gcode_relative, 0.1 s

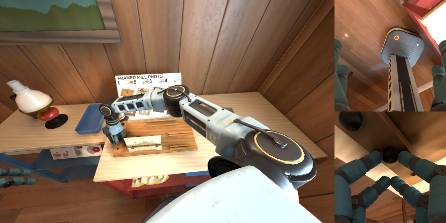R 535 -2 60, -8 23 -97, -95 -32 0, 17, tips 19 -16 130, 19 16 130, -19 7 131, -19 -7 131. L 392 280 267, 0 0 -100, 32 -95 0, 112, tips 19 66 131, 19 -66 131, -19 -66 131, -19 66 131. Base. Head -36 46. Camera 118 -46 618, 55 -41 -72, -59 -81 0

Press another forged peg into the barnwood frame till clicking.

T1 G91 G1 X0.3 Y0.0 Z-0.2 A0.0 B0.0 C0.0 S0.0
T1 M100 (thumb) 0.0 3.1 -1.0
T1 M100 (index) 0.0 -5.3 -2.1
T1 M100 (middle) 0.0 -4.4 -3.2
T1 M100 (ring) 0.0 5.6 -3.2
